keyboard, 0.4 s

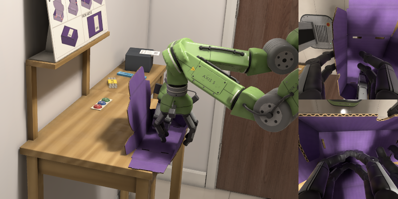R 77 660 1454, -19 98 -9, -21 -13 -97, 0, tips 18 -1 144, 18 8 145, -18 6 145, -18 -3 146. L 119 644 1355, 6 99 10, -97 4 24, 51, tips 18 34 146, 18 -33 147, -18 -33 147, -18 33 147. Base. Camera 1498, 2 36 93, 100 -6 0

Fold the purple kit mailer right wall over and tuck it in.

L> a20 w3 k2 q1 l4 x1
